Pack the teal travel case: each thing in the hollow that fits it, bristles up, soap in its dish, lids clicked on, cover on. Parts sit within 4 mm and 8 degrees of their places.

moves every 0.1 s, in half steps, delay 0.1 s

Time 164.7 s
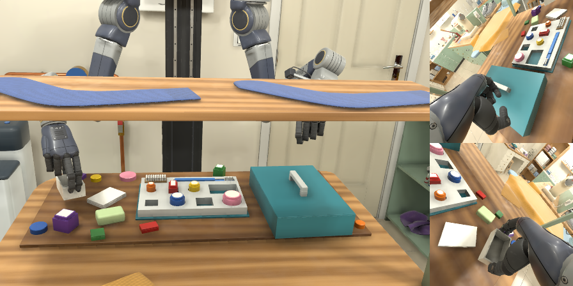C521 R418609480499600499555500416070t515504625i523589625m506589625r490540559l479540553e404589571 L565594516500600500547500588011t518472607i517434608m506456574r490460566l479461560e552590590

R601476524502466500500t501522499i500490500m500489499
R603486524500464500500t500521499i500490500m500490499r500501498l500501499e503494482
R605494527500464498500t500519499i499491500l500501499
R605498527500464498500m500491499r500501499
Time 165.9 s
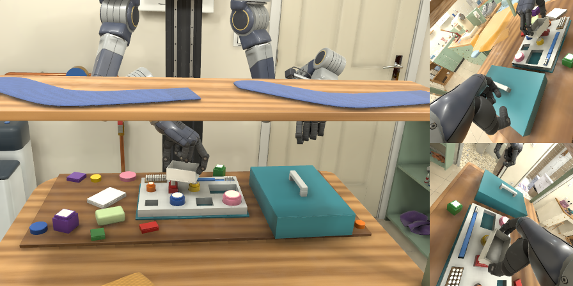C521 R491605496499600500599501488071t515503624i524589625m507589625r490543556l478542551e417580550 L565594516500600500547500588011t518472607i517434608m506456574r490460566l479461560e552590590

R595512523498468498500
R584518521498470498500
R560526515500478498500t500513500
R537530511500488498500
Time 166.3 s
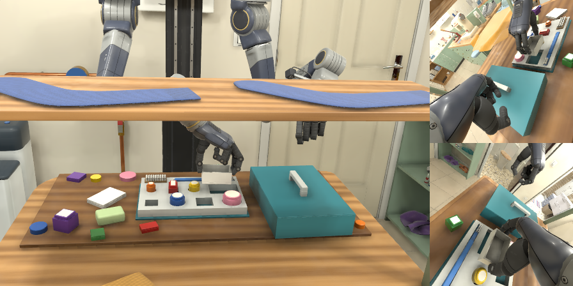C521 R508609499499600500600501508071t515503624i524589625m507589625r490543556l478542551e425576543 L566594516500600500547500588011t518472607i517434608m506456574r490460566l479461560e552590590

R515520507
hold
Ri499495501m500494500
hold
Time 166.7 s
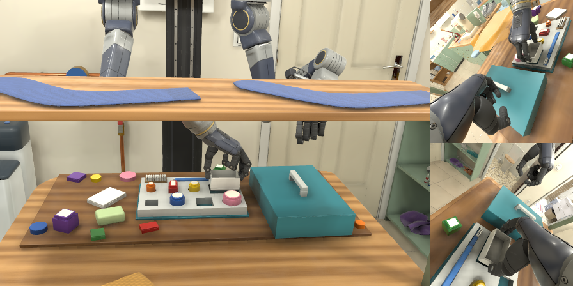C521 R512612500500600500599500511071t515503624i524589625m507589625r490543556l478542551e428575543 L565594516500600500547500588011t518472607i517434608m506456574r490460566l479461560e552590590

hold
Rt501515500i500492500m500492499
R498498502500498500500t501518500i500491500m500490499
Rt501520500i499490500
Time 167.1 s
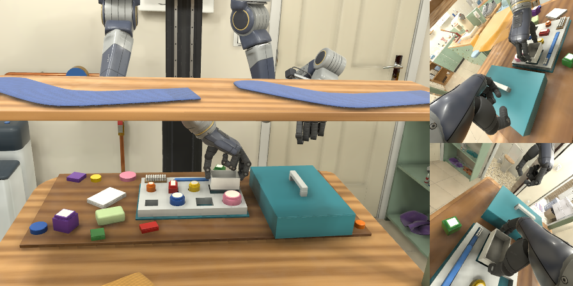C521 R512612500500600500599500511071t515503624i524589626m507590625r490543556l478542551e428575543 L566594516500600500547500588011t518472607i517434608m506456574r490460566l479461560e552590590

R498498502t501519500i499491500
Rt501518500i499492500m499491499
Rt501519500
hold
R498502502
R498510500502502498500
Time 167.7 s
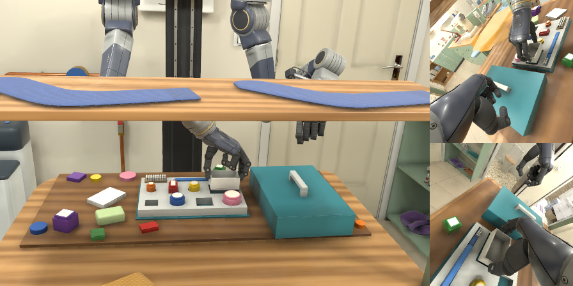C521 R511612500500600500599500512071t515503625i523589626m506589625r490543556l478542551e428575543 L566594516500600500547500588011t518472607i517434608m506456574r490460566l479461560e552590590

R498518500503502496500t501521499i500490500m500490499
R498524502m500489499
R497520504
R498510502
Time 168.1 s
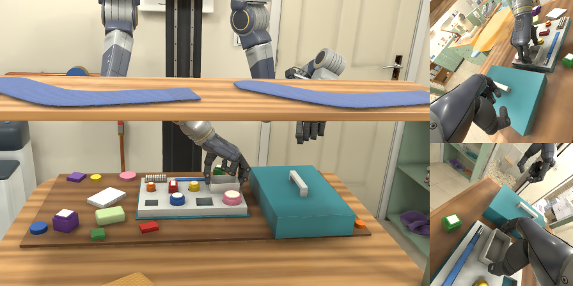C521 R511617500501600502599498511071t515504625i524589626m506589625r490543556l478542551e428576544 L566594516500600500547500588011t518472607i517434608m506456574r490460566l479461560e552590590

Rm500490499
hold
hold
R497506504t500510500i500495500m500495500
R497514504t500499500i499500500m499500500
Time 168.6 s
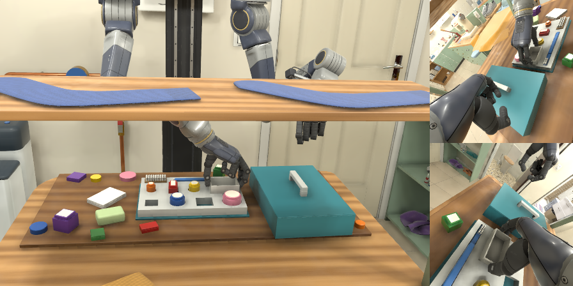C521 R511618500501600501599498511071t515503625i524589626m506589625r490543556l478542551e428576544 L566594516500600500547500588011t518472607i517434608m506456574r490460566l479461560e552590590

R498510502t500499500i500502500m500501500
Rt500498500i500503500m500503500
R498492502t500497500i500504500m500504500
R499484506500502500500t500495500i500505500m500507500r500499502l500499501
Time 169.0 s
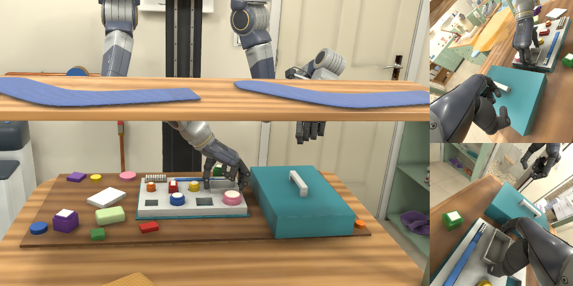C521 R511619500501600501599499511076t515501624i523592626m506592625r490543556l478542551e429577545 L566594516500600500547500588011t518472607i517434608m506456574r490460566l479461560e552590590

R496474524500508500500t500496500i500504500m500505500r500498505l501497503
R494472546500516502500i500503500r500499504l501498505
R490480567498526502500r500497504
R489490583498532502500r500498504l500500502
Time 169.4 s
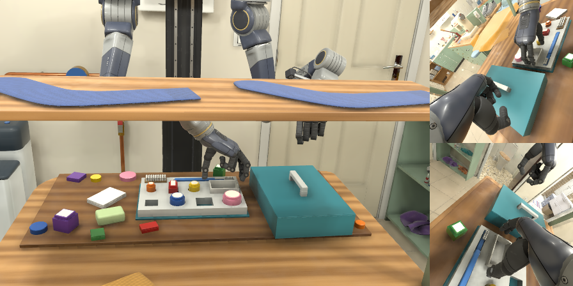C521 R511614506501600501600499502086t515496624i523597626m506597625r490542560l479539555e426579548 L566594516500600500547500588011t518472607i517434608m506456574r490460566l479461560e552590590

R491494588500534502500l500500502
R491498584500532502500
R492500570500528500500r500500502
R495500554500522500500l500500502
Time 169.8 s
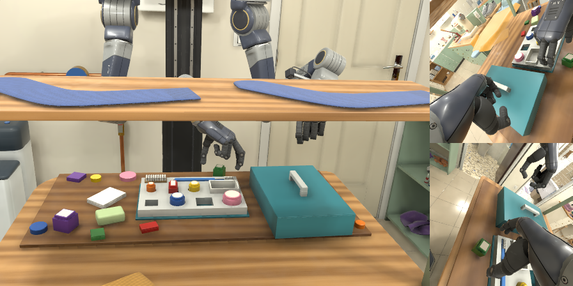C521 R509614525500600500597500477086t515496624i523597626m506597625r490540564l478539557e422589565 L565594516500600500547500588011t518472607i517434608m506456574r490460566l479461560e552590590

R497498530
Rr500501501
Rr500501501l501500501
R498500500500500500500
